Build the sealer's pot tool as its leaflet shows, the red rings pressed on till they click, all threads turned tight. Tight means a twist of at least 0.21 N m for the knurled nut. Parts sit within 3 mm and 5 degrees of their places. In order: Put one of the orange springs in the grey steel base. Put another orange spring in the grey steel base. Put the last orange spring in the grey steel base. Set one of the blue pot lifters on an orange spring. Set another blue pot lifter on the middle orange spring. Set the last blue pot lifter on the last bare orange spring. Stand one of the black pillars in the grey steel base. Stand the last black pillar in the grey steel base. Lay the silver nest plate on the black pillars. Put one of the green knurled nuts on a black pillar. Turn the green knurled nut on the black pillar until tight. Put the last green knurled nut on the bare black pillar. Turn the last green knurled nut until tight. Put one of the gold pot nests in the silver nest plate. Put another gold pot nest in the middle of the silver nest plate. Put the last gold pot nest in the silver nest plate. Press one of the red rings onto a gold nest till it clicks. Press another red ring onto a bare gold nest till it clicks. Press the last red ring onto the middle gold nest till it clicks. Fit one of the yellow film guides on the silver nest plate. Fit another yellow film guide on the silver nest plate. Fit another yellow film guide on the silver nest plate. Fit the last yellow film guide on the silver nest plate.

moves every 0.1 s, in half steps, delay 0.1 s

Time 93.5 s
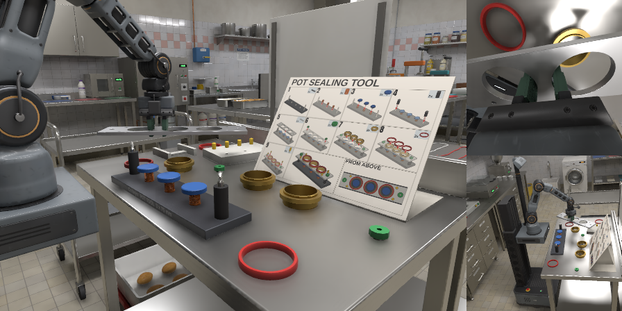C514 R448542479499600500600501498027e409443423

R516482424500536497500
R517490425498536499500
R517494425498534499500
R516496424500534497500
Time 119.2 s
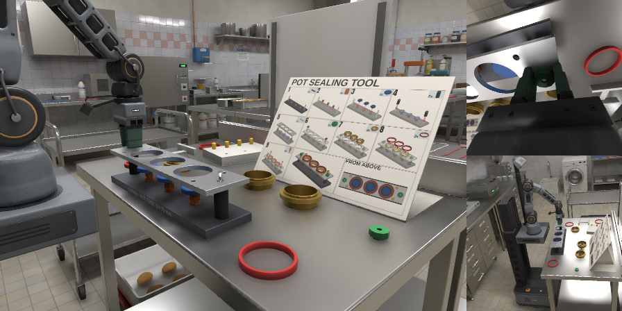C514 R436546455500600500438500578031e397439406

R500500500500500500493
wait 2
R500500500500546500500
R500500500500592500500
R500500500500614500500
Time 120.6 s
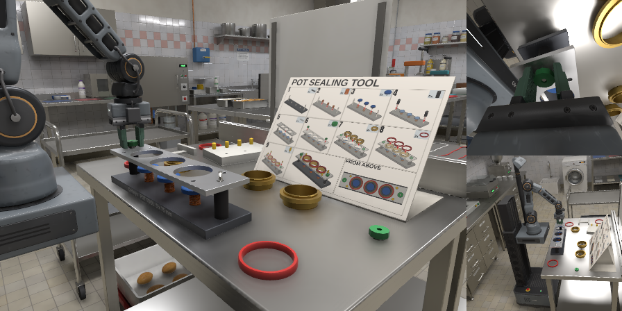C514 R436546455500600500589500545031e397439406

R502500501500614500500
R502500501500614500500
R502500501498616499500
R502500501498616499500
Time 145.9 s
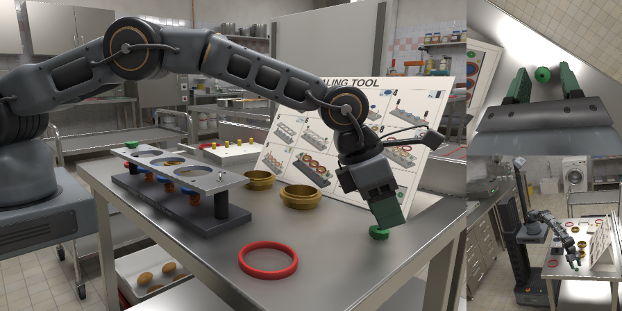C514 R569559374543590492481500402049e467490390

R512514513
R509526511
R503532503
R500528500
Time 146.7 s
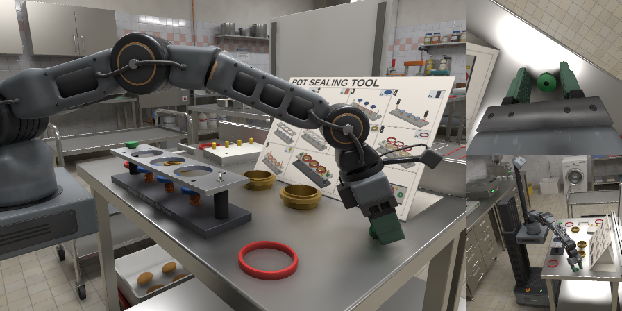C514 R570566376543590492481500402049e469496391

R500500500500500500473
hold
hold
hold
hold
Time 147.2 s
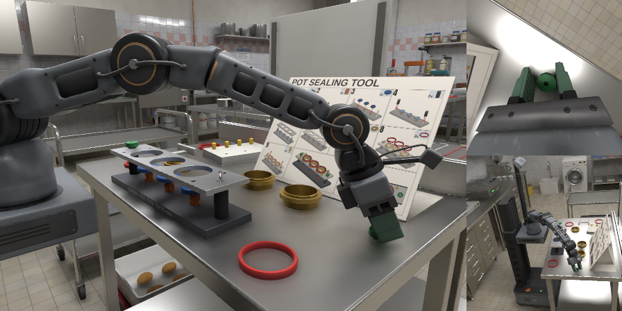C514 R570566376543590492481500402032e469496391

hold
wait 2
R500490500
R497478500
R487462502
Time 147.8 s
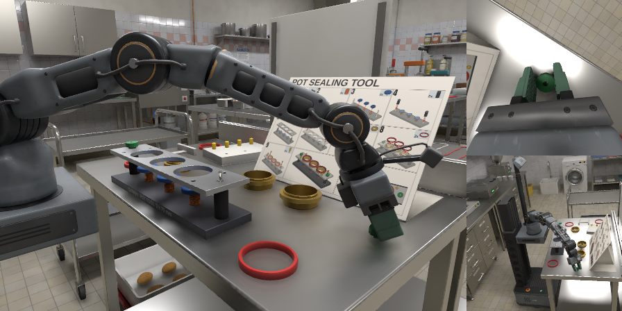C514 R570565376543590492481500402031e469496391

R472454505
R447450509
R423450513
R410450515
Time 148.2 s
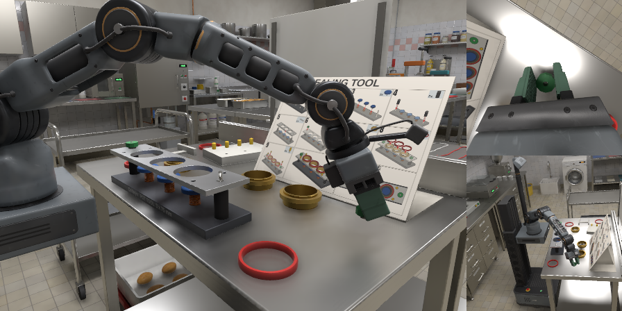C514 R560554377543590492481500402031e461477392

R406452514
R406456514
R405456515
R403460517
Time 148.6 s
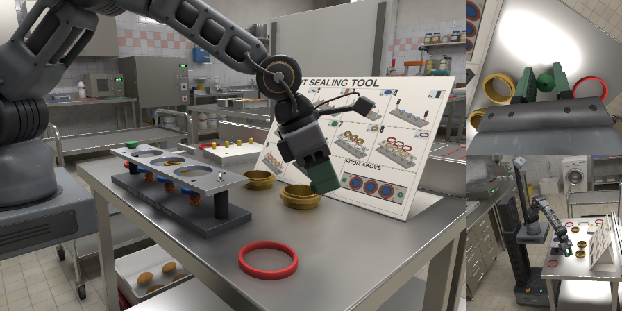C514 R542546380544590492481500402031e449462394

R403464517
R402468515
R399470516
R402474515
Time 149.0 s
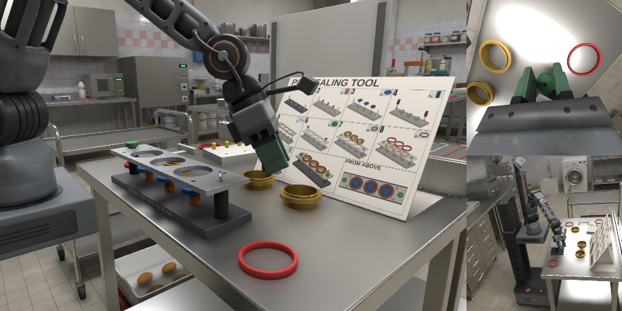C514 R522538383543590492481500402031e432449397

R407480515
R426488512
R448494508
R472496505
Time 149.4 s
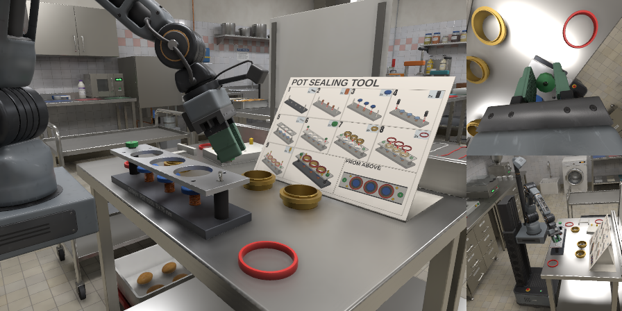C514 R504535385543590492481500402031e415442399

R489498501
R497500500
R500500500
hold
hold
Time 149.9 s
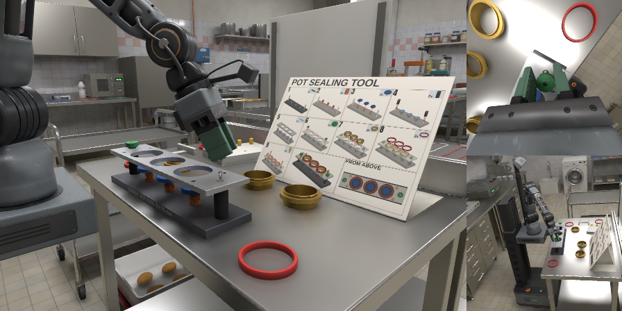C514 R501534386543590492481500402031e411441400

R502502501
R505506504
R506508505
R506508502
R502506501
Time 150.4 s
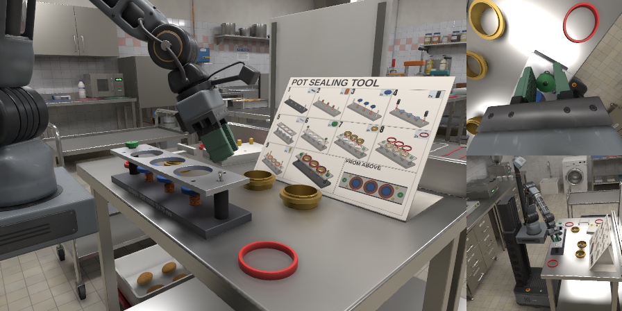C514 R502535387543590492481500402031e413441400

R500508500
R500510500
R500512500
R500512500
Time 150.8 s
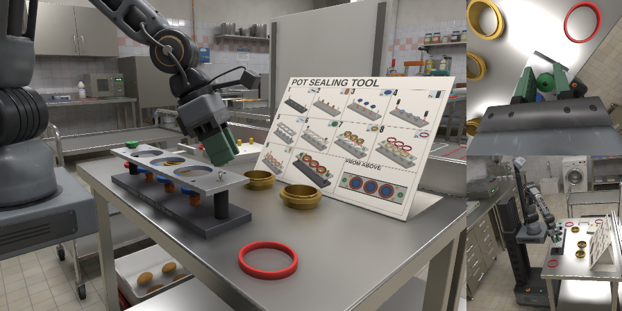C514 R502537387543590492481500402031e414442400

R500512500
R500512500
R500510500
R500510500
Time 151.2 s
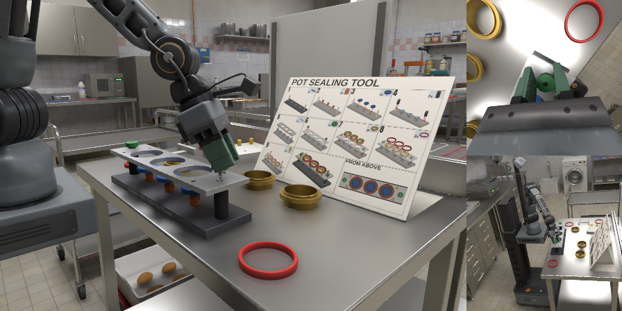C514 R502540386543590492481500402031e415442399

R500512500
R500512500
R500508500
R500506500
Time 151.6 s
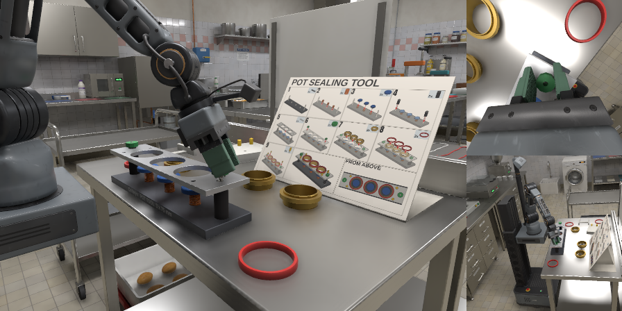C514 R502542386543590492481500402031e417443399

hold
R500500500
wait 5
R500500503500500500512
hold
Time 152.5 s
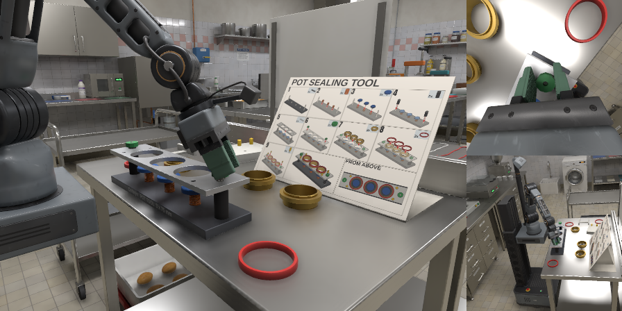C514 R502543386543590492481500402031e417443399

hold
hold
hold
hold
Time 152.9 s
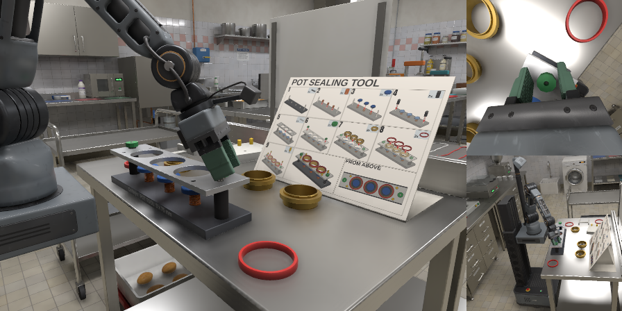C514 R502543387543590492481500402043e417443399

hold
hold
R500482500
R498468499
R498470499502500504500
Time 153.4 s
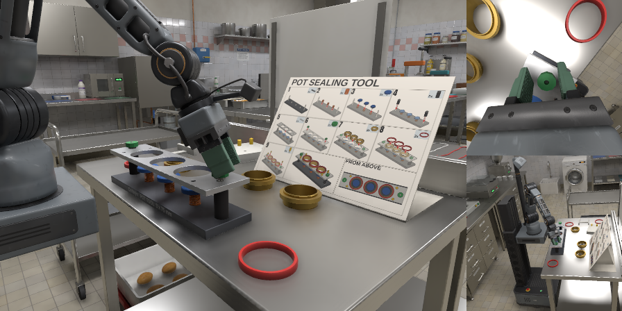C514 R502539387543590492481500402043e415442400

R497482500502500513500
R496494502504500522500
R493502502506500529500
R490504502507500532500
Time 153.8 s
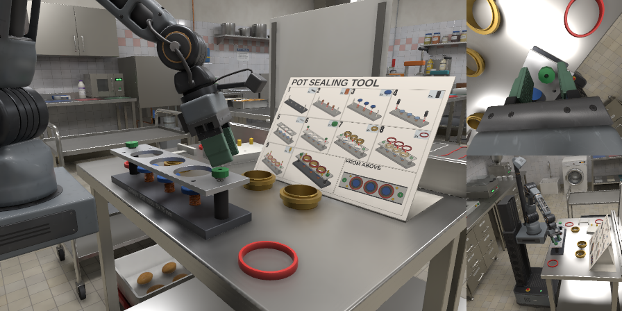C514 R501537387530595495481500402043e417443399

R490506502507500535500
R490504502507500532500
R492506501506500529500
R494514500504500522500
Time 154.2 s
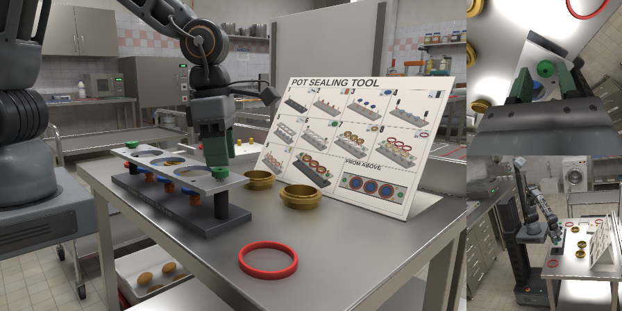C514 R499538387507600499481500402043e424445398

R497522500503500515500
R499528502
R500528500
R500520500
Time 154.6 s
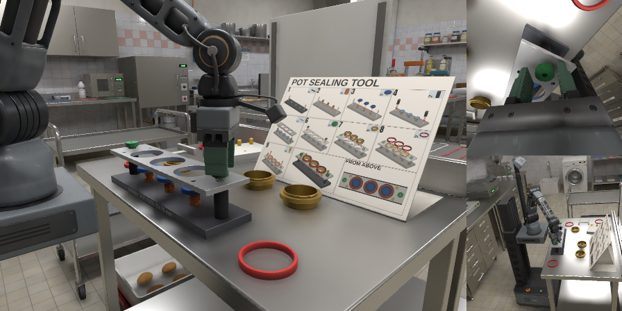C514 R499543387500600500481500402043e428447397

hold
hold
R500498500500500500481
R500500500
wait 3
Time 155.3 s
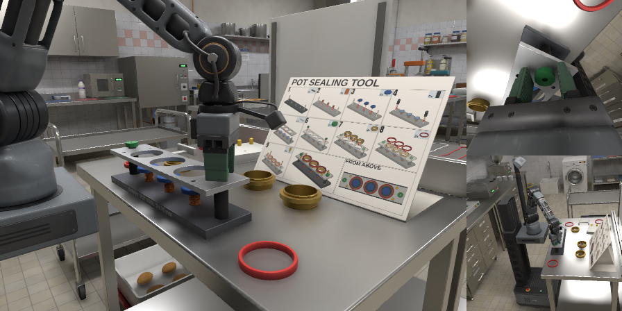C514 R499545387500600500481500402043e429448397

hold
hold
hold
hold
hold
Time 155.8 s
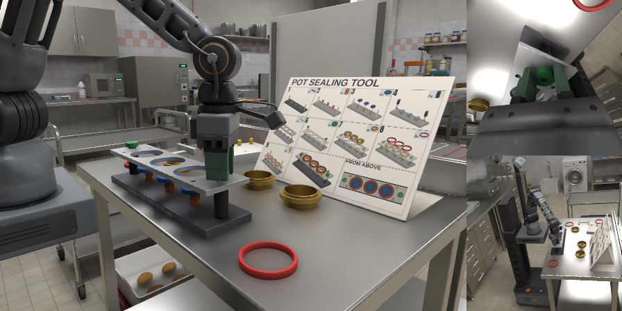C514 R499545387500600500481500402031e429448397

hold
R500500503500500500490
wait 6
R500500500
hold
hold
hold
R500500503500544500504
R500500503500590500500
R500500503500612500500
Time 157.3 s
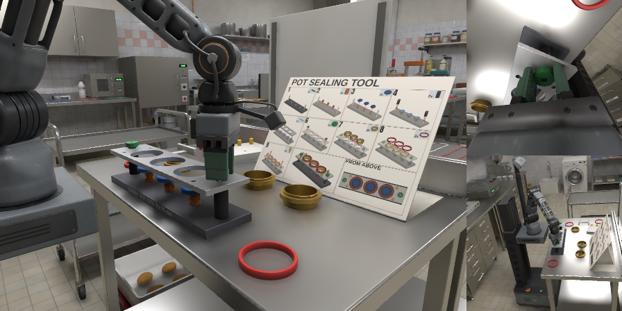C514 R499545387500600500470500404030e429448397

R500500503500614500500
R500500503500614500500
R500500503498614499500
R500500503497614500500
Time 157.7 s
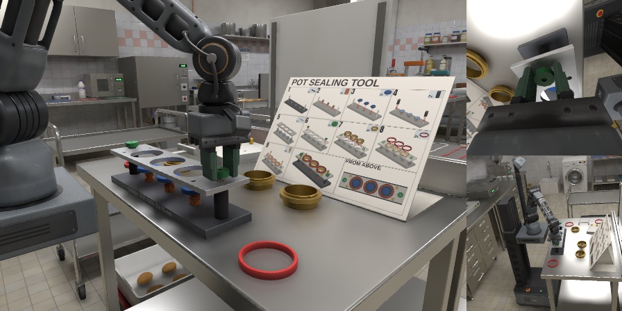C514 R499545387500600501410500456031e429448397

R499500502499614502500
R499500502500614500500
R499500502500614500500
R499500502500614500500
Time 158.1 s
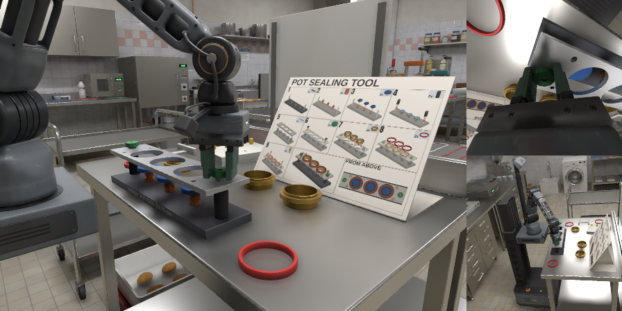C514 R499545387501600500411501545031e429448397

R499500502500614500500
R499500502500614500500
R499500502500606500510
R499500502500568500509
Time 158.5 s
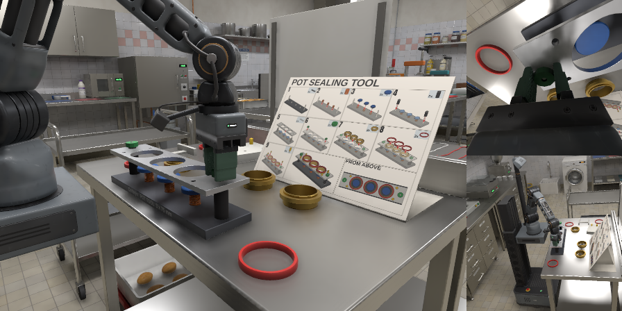C514 R499545387501600500463500593031e429448397

hold
hold
hold
hold
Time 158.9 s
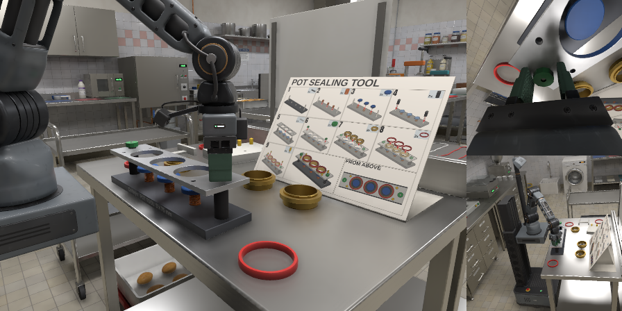C514 R499545387501600500492500600040e429448397

hold
hold
R500500500500452500500
R500500500500402500500
R500500500500378500500
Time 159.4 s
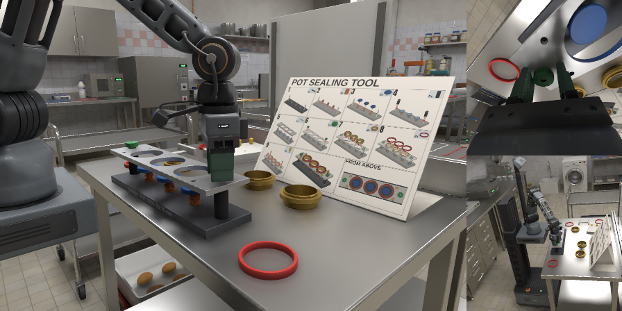C514 R499545387501600500470500595040e429448397

R500500500500376500500
R500500500502376501500
R500500500502376501500
R500500500500376500500
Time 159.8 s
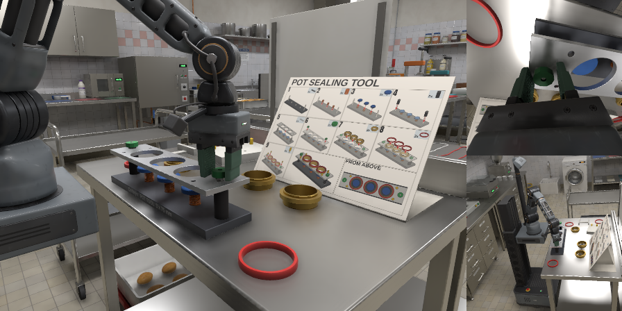C514 R499545387500600500403500524040e429448397

R500500500501378498500
R500500500502378501500
R500500500502376501500
R502500501500376500500
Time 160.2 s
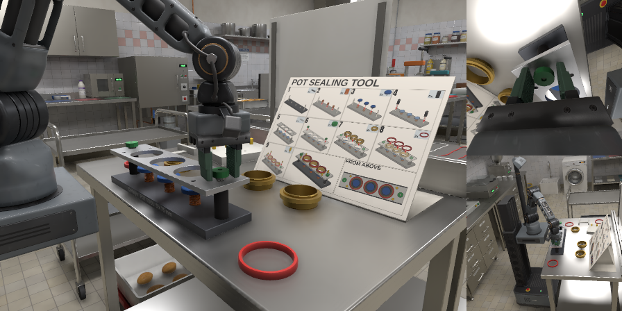C514 R499545387500600500420500439040e429448397

R500498500501376498500
R500500500500376500500
R500500500500378500500
R500500500502378501500
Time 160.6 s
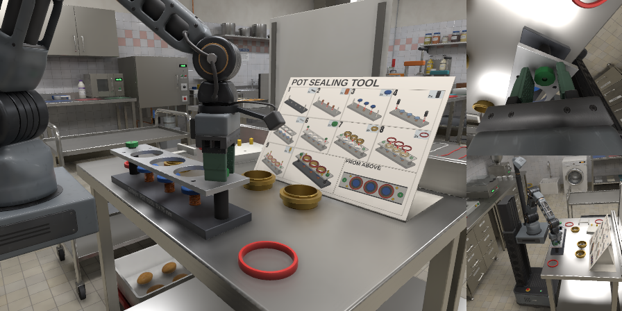C514 R499545387500600500487500401040e429448397

R500500500502376501500
R500500500500376500500
R500500500501376498500
R500500500501378498500
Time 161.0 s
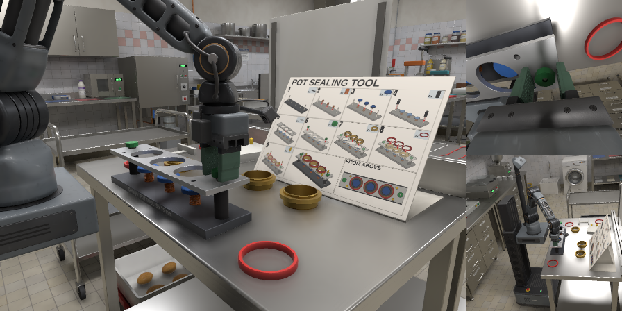C514 R499545387500600500577500436040e429448397

R500500500500378500500
R500500500500376500500
R500500500502376501500
R500500500502376501500
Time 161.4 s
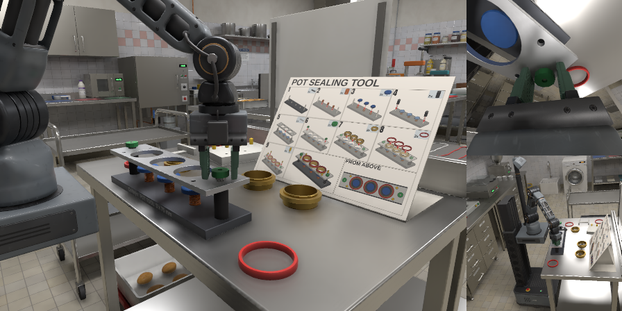C514 R499545387500600500598500521040e429448397

R500500500500378500487
R500500500501378498500
R500498500501384498500
R500500500500426500500
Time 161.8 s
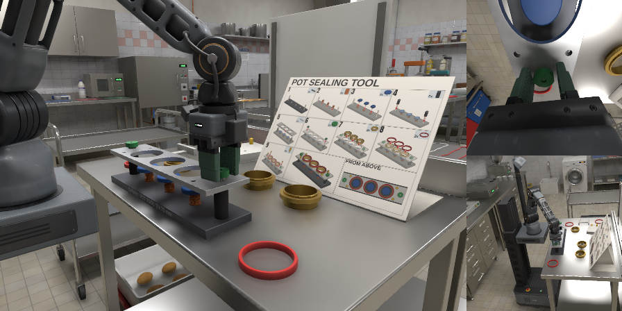C514 R499545387500600500555500583040e429448397

R500500500500472500500
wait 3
R502500501500500500494
hold
hold
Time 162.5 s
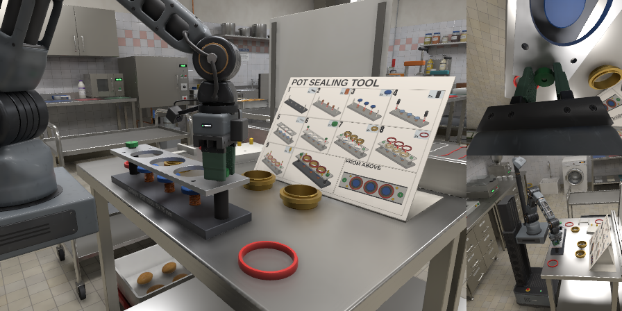C514 R499545387500600500535500594031e429448397

R502500501500548500500
R502500501500594500500
R502500501500614500500
R502500501500616500500
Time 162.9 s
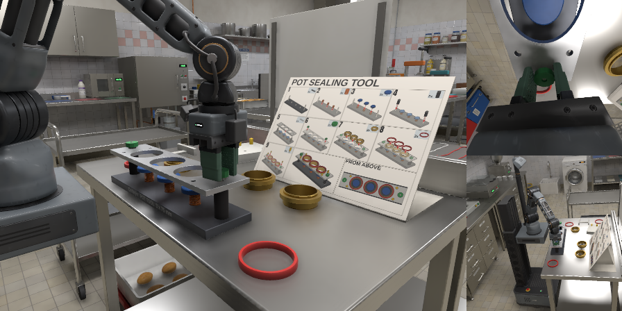C514 R499545387500600500570500571031e429448397

R502500501500616500500
R500500500499614502500
R500500500499614502500
R500500500499616502500
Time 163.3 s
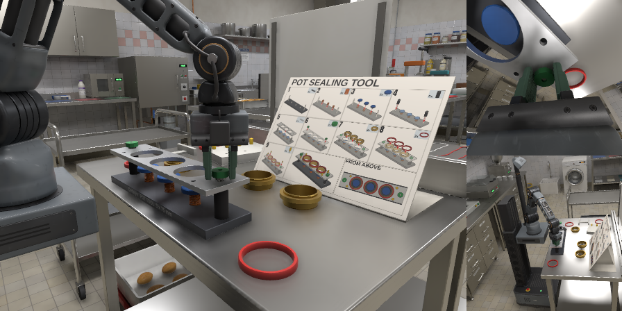C514 R499545387500600500599500485031e429448397

R500500500499616502500
R499500502499614502500
R499500502499614502500
R499500502500614500500
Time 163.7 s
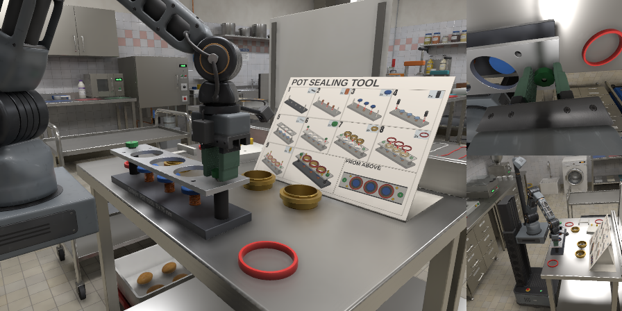C514 R499545387500600500555500416031e429448397

R499500502500614500500
R499500502499614502500
R499500502499616502500
R497500503497616500500
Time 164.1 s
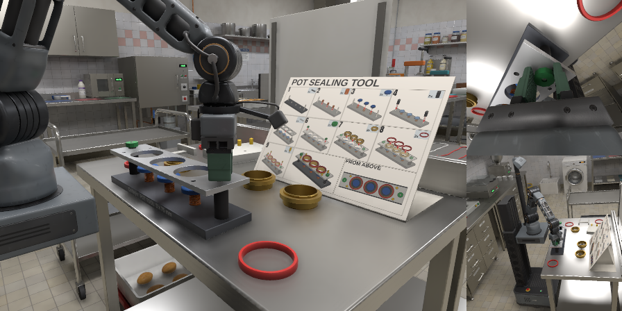C514 R499545387500600501485501401031e429448397

R497500503497614500500
R497500503500614500500
R497500503500614500500
R499500504500614500500
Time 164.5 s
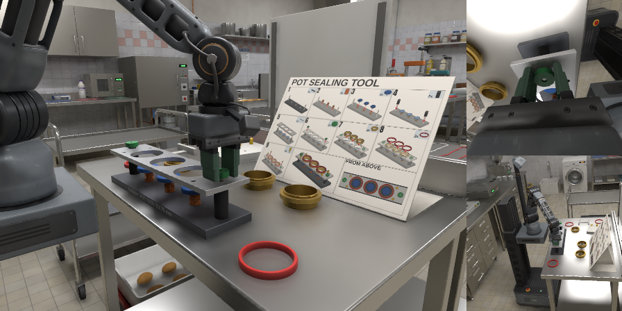C514 R499545387500600500411500454031e429448397

R499500504500614500500
R499500504500616500500
R500500503500616500500
R500500503500614500500
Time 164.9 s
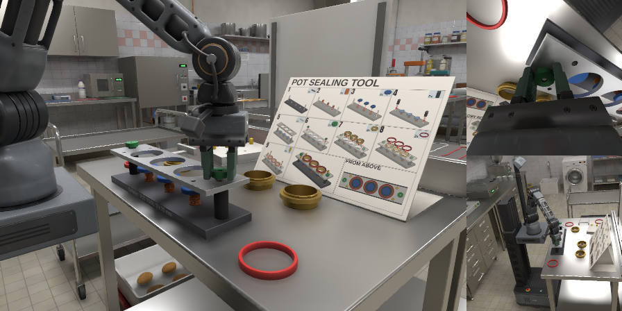C514 R499545387500600500406500535031e429448397

R500500503500614500500
R500500503500614500500
R500500503500614500500
R500500503499608502510
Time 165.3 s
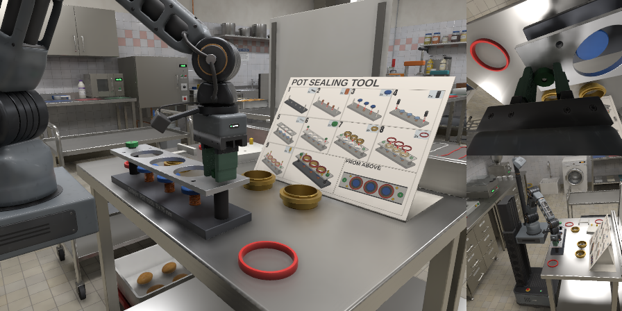C514 R499545387500600500463500593031e429448397

R500500503499570502508
hold
hold
R502500501
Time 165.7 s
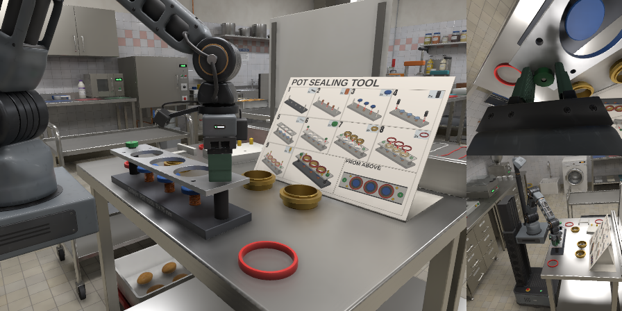C514 R499545387500600500493500600040e429448397

hold
hold
hold
R500500500500450500500
R500500500501400498500
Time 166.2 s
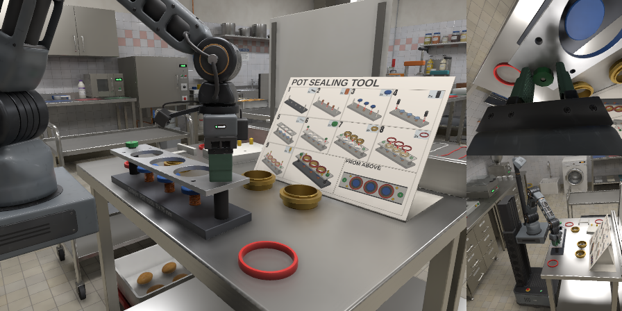C514 R499545387500600500492500600039e429448397

R500500500501378498500
R500500500500378500500
R500500500500378500500
R500500500502376501500
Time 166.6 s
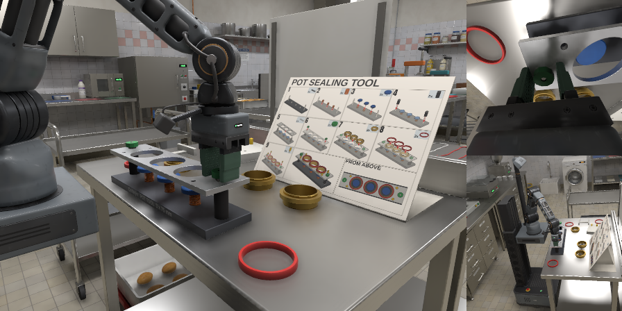C514 R499545387500600500417501555039e429448397

R498500499502376501500
R500500500500376500500
R500500500501378498500
R500500500502378501500
